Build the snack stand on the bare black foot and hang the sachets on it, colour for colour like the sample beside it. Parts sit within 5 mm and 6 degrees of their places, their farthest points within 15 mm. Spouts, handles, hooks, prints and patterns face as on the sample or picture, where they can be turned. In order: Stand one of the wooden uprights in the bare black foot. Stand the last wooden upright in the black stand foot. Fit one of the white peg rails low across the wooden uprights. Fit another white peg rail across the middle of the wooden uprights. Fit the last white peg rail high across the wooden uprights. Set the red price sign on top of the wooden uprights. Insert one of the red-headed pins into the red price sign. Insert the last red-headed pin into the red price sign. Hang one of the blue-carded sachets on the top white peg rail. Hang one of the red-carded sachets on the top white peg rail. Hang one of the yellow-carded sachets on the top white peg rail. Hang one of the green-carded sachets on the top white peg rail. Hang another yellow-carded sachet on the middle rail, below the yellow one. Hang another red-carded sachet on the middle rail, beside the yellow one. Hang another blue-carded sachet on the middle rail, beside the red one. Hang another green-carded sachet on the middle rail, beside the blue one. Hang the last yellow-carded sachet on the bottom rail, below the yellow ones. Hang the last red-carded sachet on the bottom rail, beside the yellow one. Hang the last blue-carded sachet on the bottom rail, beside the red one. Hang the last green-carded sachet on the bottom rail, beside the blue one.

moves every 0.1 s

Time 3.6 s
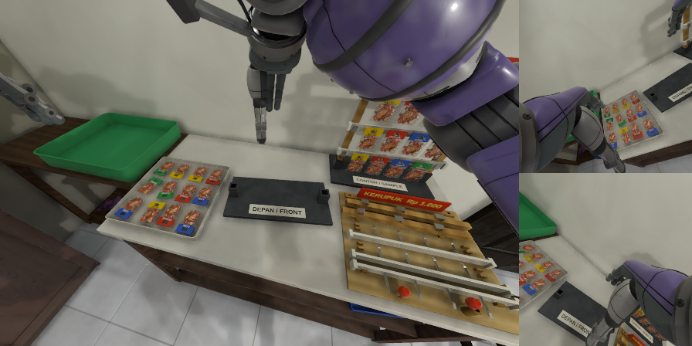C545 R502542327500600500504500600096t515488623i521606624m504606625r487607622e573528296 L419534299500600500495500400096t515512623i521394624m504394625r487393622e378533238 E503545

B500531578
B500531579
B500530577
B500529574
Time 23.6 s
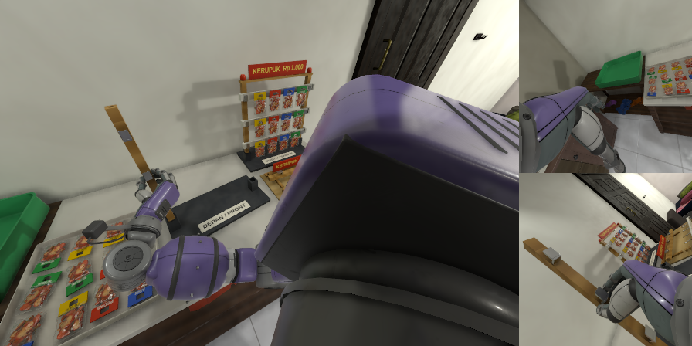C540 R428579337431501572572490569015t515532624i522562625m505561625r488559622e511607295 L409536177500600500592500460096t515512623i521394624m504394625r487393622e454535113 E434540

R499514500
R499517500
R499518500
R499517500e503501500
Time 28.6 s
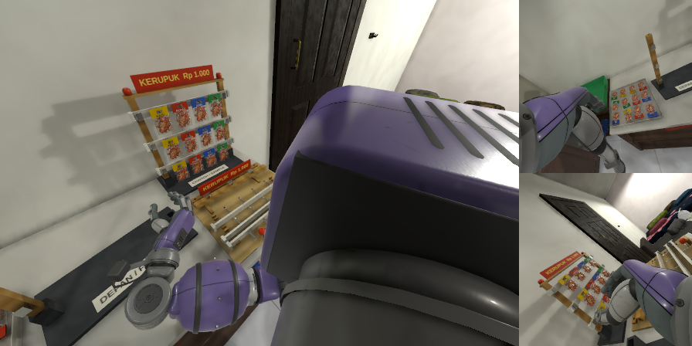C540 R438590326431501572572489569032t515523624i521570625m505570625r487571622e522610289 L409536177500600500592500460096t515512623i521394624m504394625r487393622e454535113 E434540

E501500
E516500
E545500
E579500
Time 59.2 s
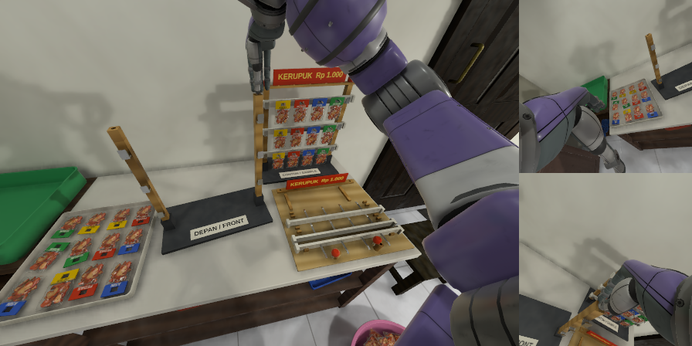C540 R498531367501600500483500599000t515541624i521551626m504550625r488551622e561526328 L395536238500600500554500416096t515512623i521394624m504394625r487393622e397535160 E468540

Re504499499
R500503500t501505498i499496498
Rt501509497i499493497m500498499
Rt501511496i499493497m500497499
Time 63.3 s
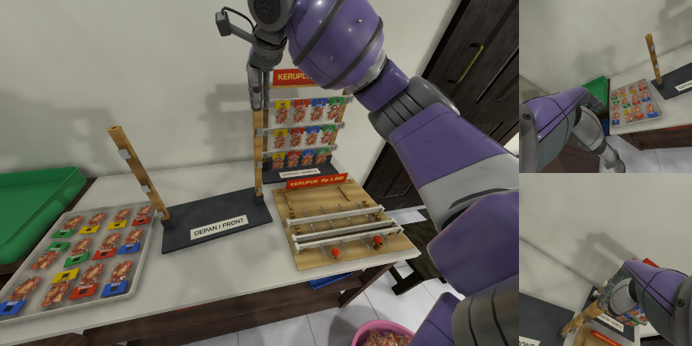C540 R498541367499600501483499599000t515543623i521551626m505548624r488547622e566532328 L395536238500600500554500416096t515512623i521394624m504394625r487393622e397535161 E468540

R500505502499500499500t502512496i498487495
R501506502m500497499
R502498501500501499500t501506498i500493498m500501500r499504500
R504488497t501495500i501506501m499510501r499514502e501489499
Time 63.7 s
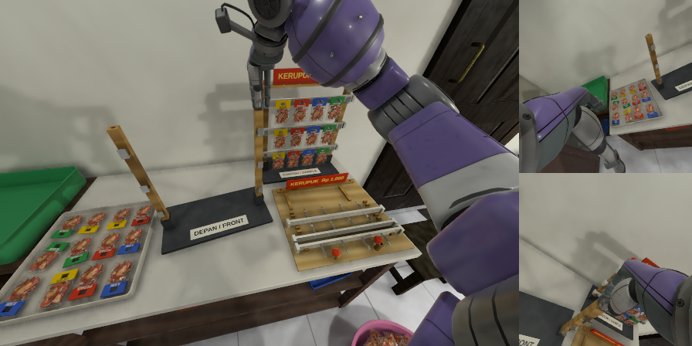C540 R499539367500600500484500599000t514542624i521550625m504549625r487549622e565531327 L395536238500600500554500416096t515512623i521394624m504394625r487393622e397535160 E468540

R504481496t501488501i501513501m500515501r500516500e504483498
R505483495t501488501e506483498
R503491497i500511500m500508500r501507499
R501496499i500505499
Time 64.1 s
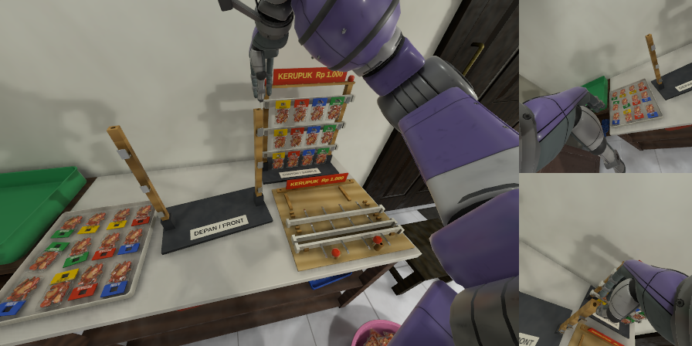C540 R500534365500600500484500599018t515530624i521563626m504564625r488564622e567525326 L395535238500600500554500416096t515512623i521394624m504394625r487393622e397535160 E468540

hold
hold
R507502500499493500500
R516506499499485500500
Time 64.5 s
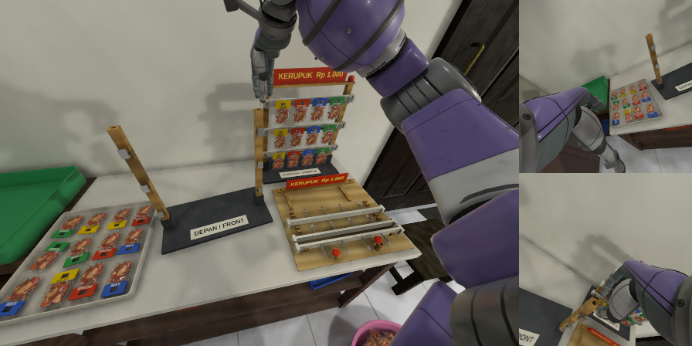C540 R502534365501600499477501597020t515529625i521564626m504564625r488565622e568525326 L395536238500600500554500416096t515512623i521394624m504394625r487393622e397535160 E468540

R526510499499477500500
R532515499498471500500
R532520498498467500500
R531525496498466500500
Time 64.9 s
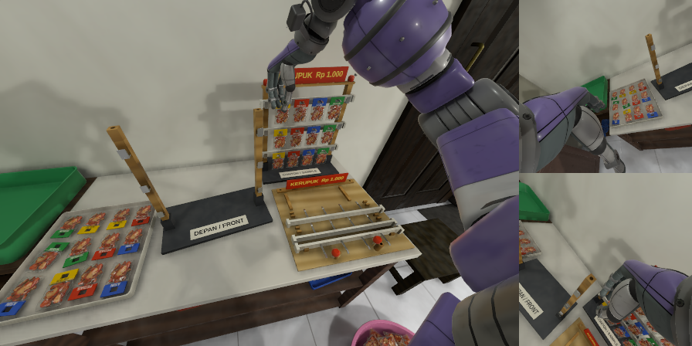C540 R515541364502600497438503579020t515529625i521564626m504564625r488565622e584531319 L395536238500600500554500416096t515512623i521394624m504394625r487393622e397535160 E468540

R529529495498466500500
R527532495497465500500
R525534494498466499500
R525536494498466499500
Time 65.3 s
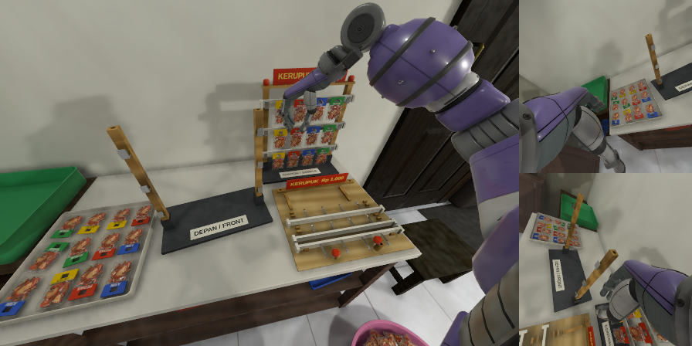C540 R526555362504600496408506538020t515529625i521564626m504564625r488565622e596535311 L395536238500600500554500416096t515512623i521394624m504394625r487393622e397535160 E468540

R524535494498466500500
R524535494498465500500e504502497
R524536493498465499500
R524536493498465499500
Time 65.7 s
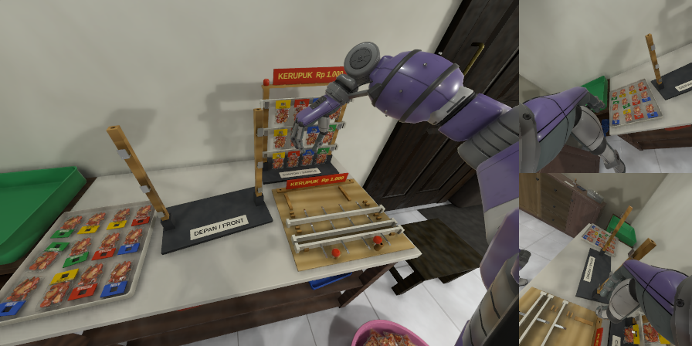C540 R537570359507600495401506489020t515529625i521564626m504564625r488565622e598536309 L395536238500600500554500416096t515512623i521394624m504394625r487393622e397535160 E468540

R523537493498466499500
R524538493498465499500
R524538493498465499500
R524537494498465499500
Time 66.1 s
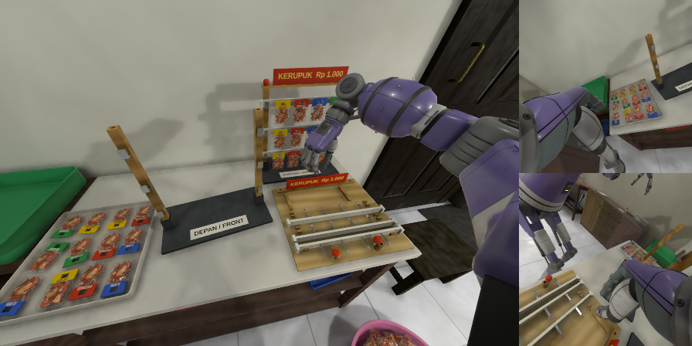C540 R547586356510599496419506441020t515529625i521564626m504564625r488565622e595541312 L395536238500600500554500416096t515512623i521394624m504394625r487393622e397535160 E468540

R523536494498466499500
R524536493498465499500
R524536493498465499500
R524536493498466499500
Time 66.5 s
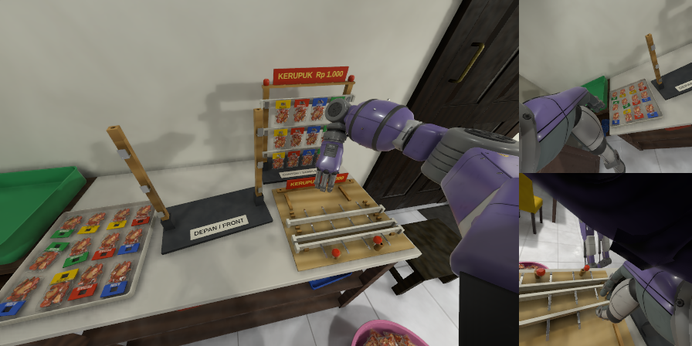C540 R558602353512599498458503409020t515529625i521564626m504564625r488565622e591546314 L395536238500600500554500416096t515512623i521394624m504394625r487393622e397535160 E468540

R524537493498465499500
R524537493498465500500e497506500
R523535493498467500500
R522533494499469500500
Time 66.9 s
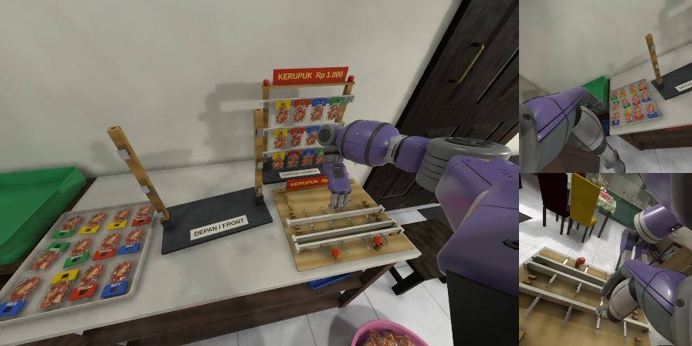C540 R568618351512599501507500400020t515529625i521564626m504564625r488565622e589550314 L395536238500600500554500416096t515512623i521394624m504394625r487393622e397535160 E468540

R517526495499476500500
R511516497499484500500
R505508498500492499500
R501503499500497500500
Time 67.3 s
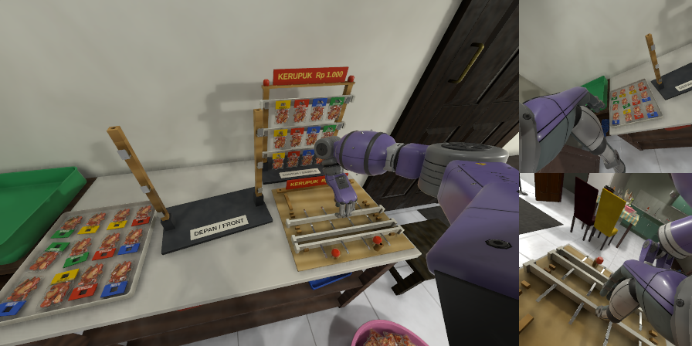C540 R572624349512599503527499404020t515529625i521564626m504564625r488565622e590552313 L395536238500600500554500416096t515512623i521394624m504394625r487393622e397535160 E468540

R500500500
hold
R500501500
R499507500501502500500
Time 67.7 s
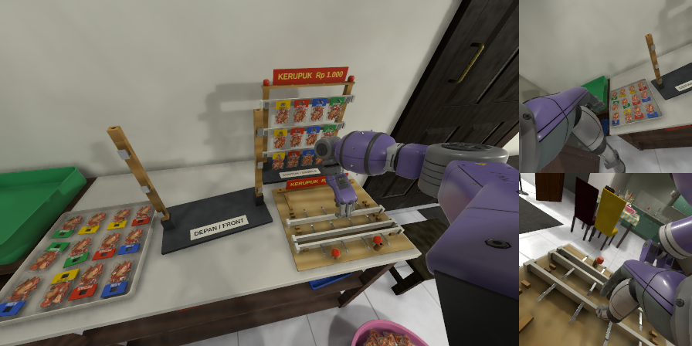C540 R572624349512599503527499404020t515529625i521564626m504564625r488565622e590552313 L395536238500600500554500416096t515512623i521394624m504394625r487393622e397535160 E468540

R499514500501504500500
R500518500
R500519501501500500500
R500517500500498499500
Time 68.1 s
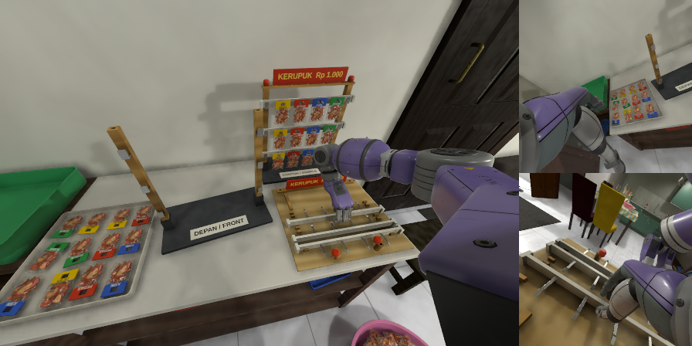C540 R572632350512599503525500403020t515529625i521564626m504564625r488565622e588555314 L395536238500600500554500416096t515512623i521394624m504394625r487393622e397535160 E468540

R500513500500497500500
R500507500500498500500
hold
R500500500
Rt500504500i500496500m500497500r500497500
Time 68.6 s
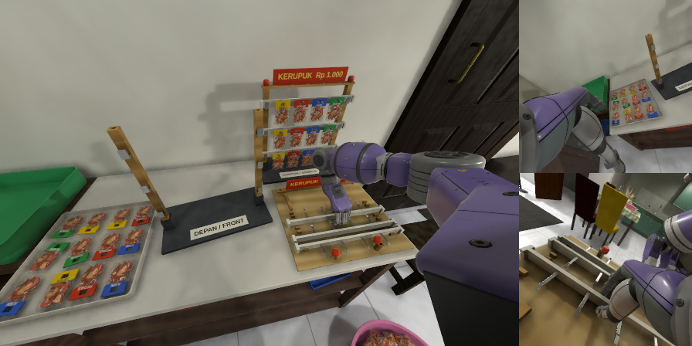C540 R572634350512599503527500404020t515529625i521564626m504564625r488565622e587557314 L395536238500600500554500416096t515512623i521394624m504394625r487393622e397535160 E468540

Rt500506500i500494500m500495500r500494500
Ri500494500m500495500
Rt500505500i500494500m500495500r500494500
Rt500505500i500494500m500495500r500494500
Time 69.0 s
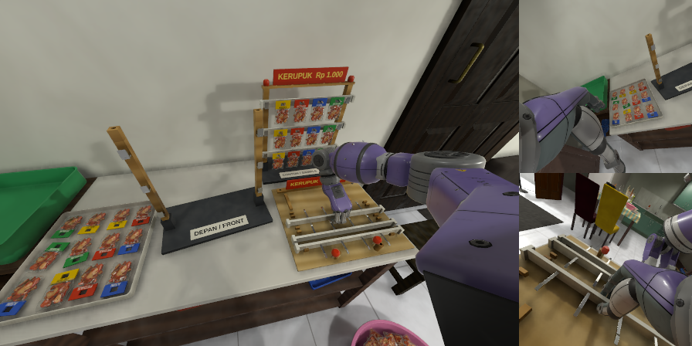C540 R572634350512599503527500404008t515535625i521557626m504559625r488559622e587557314 L395536238500600500554500416096t515512623i521394624m504394625r487393622e397535160 E468540

Rt500501500i500493500m500495500r500494500
Rt500500499i500499499m500495500r500494500
Rm500495499
Rt500510498i499494498m500499499r500494499
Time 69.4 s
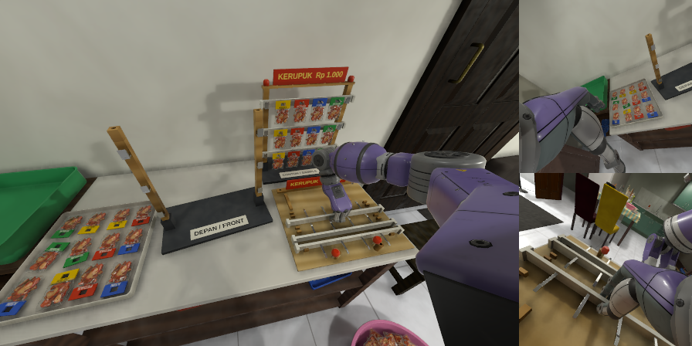C540 R572634350512599503527500404006t515533625i521555626m504553626r488552622e587557314 L395536238500600500554500416096t515512623i521394624m504394625r487393622e397535160 E468540

Rt501517496i499491498m500499499r500496499
Rt502521493i499487496m500498498
Rr501496498
hold
Rt501519493
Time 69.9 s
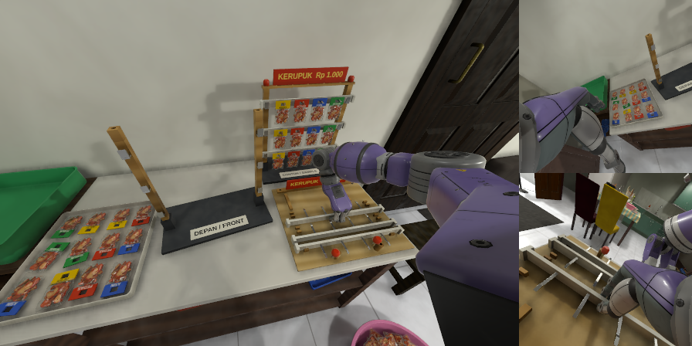C540 R572634350512599503527500404003t515535625i521553626m504553625r487551622e587557314 L395536238500600500554500416096t515512623i521394624m504394625r487393622e397535160 E468540

hold
R500499500
R500490500
R499479500
R497468499500503500500
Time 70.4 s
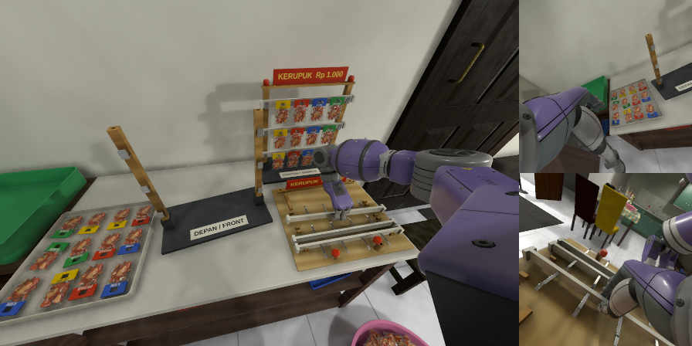C540 R572630349512599503527500404003t516536625i521554626m504553624r487551622e588555314 L395536238500600500554500416096t515512623i521394624m504394625r487393622e397535160 E468540

R492462498500508500500
R480468497500518500500
R469480495500527500500m500499500
R464488493499532501500e497498503
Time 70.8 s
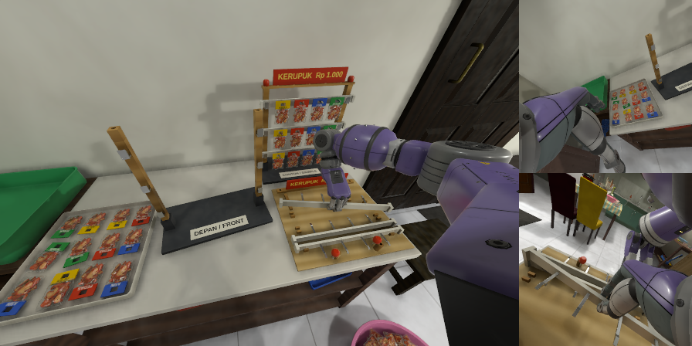C540 R564617348513599501503501400003t516536625i521554626m504553625r488551622e590551314 L395536238500600500554500416096t515512623i521394624m504394625r487393622e397535160 E468540

R464490493499533501500e500497501
R463491493500534500500e503497499
R462493492500534500500
R461494492500534501500
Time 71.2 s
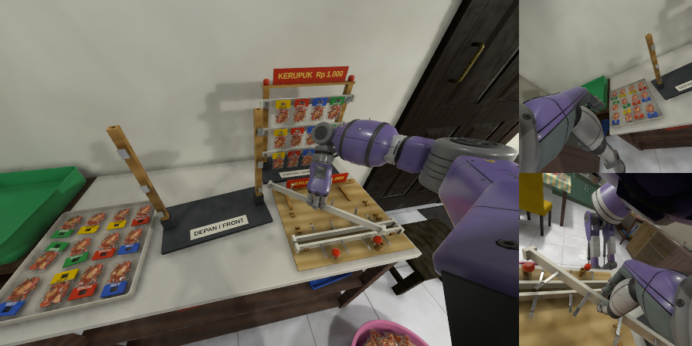C540 R548613344512599495455501410003t516536625i521554626m504554625r487551622e591550313 L395536238500600500554500416096t515512623i521394624m504394625r487393622e397535160 E468540

R462495492500534501500
R463495492500534501500
R461495491500535501500
R461495491500534501500t500518494i499487495
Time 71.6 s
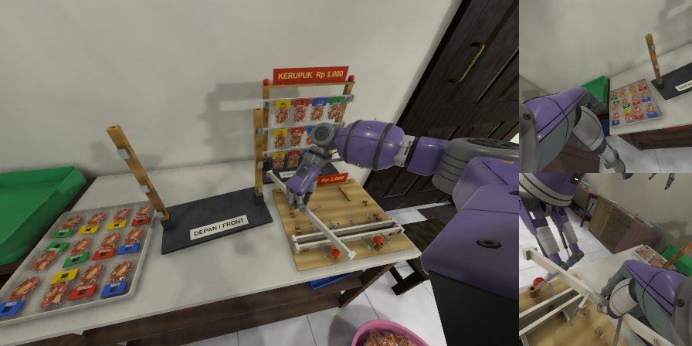C540 R532611340508599490418501443003t516536625i521554626m504554625r487551622e595548311 L395536238500600500554500416096t515512623i521394624m504394625r487393622e397535160 E468540

R462496491500534501500
R462496492501533501500
R462496492501533500500
R460496492500534500500
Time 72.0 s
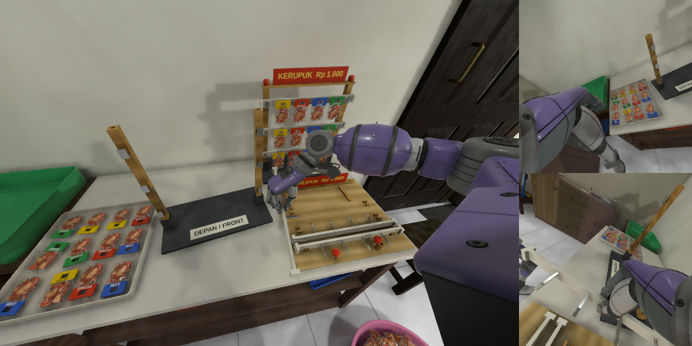C540 R516609336503599488401502489003t516535625i522554626m504554625r487551622e598547308 L395536238500600500554500416096t515512623i521394624m504394625r487393622e397535160 E468540

R460495492500534501500
R459495492501534501500e492502507
R460495492501532501500
R457495495501532501500
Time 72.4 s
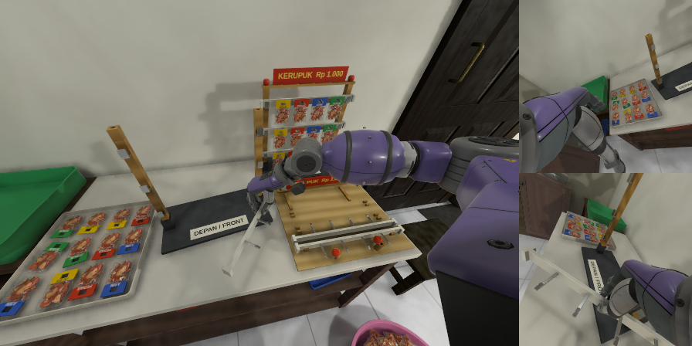C540 R499607333497599489407501536003t516535625i522554626m504553625r487551622e594548311 L395536238500600500554500416096t515512623i521394624m504394625r487393622e397535160 E468540

R453495500500533501500
R450494507500532501500
R449494512501530501500i498486494m501500500
R450495515501526501500
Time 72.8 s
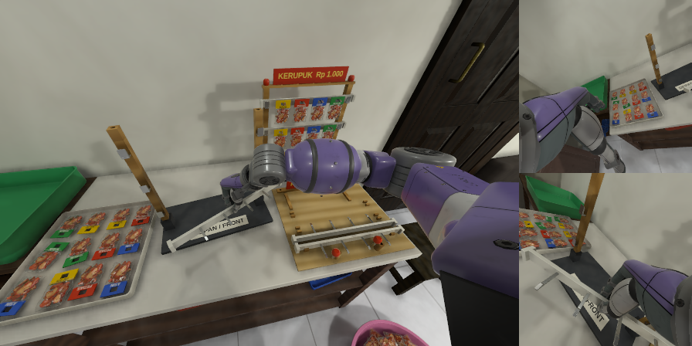C540 R478605335491599492432500574003t515535625i521554626m504554625r487551622e575559320 L395535238500600500554500416096t515512623i521394624m504394625r487393622e397534160 E468540

R454497517500523500500
R468499518500515499500
R482501516500507500500
R493501510
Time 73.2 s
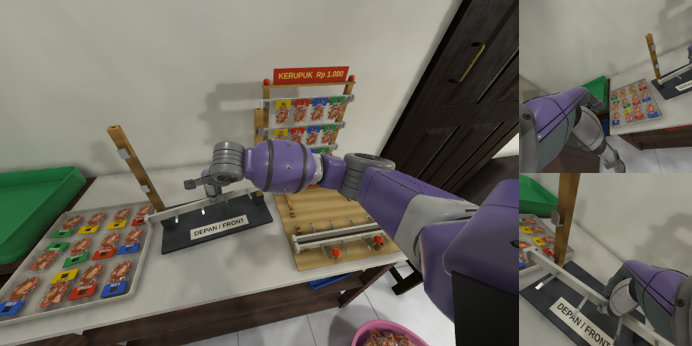C540 R463604342490599494451500587003t515535625i520554626m505554625r488551622e556564323 L395536238500600500554500416096t515512623i521394624m504394625r487393622e397535160 E468540

R498500504
hold
hold
R499502506502503501500e499498501
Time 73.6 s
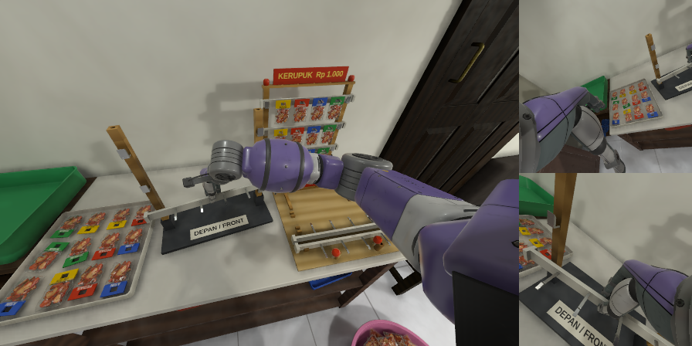C540 R463604343489599494451500587003t515535625i520554626m505554625r488551622e556564323 L395536238500600500554500416096t515512623i521394624m504394625r487393622e397535160 E468540

R498502512503505502500
R496502515
R496503513501501501500
R497506509
